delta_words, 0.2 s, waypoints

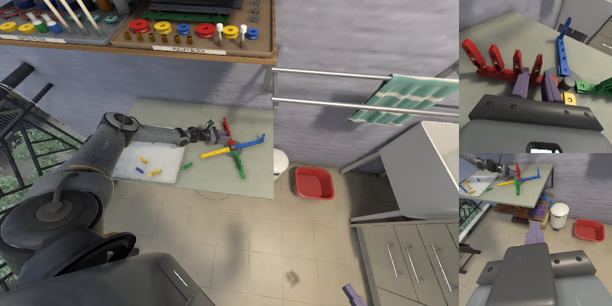R 348 578 -154, -27 43 86, 95 0 30, 0. L -14 771 509, 86 44 26, 30 -1 -95, 28. Base. Camera 807, 0 89 45, 100 0 0

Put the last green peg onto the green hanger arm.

R near 1 L left 20 up 11 near 8 tipnear 1 tipleft 2 B500500500
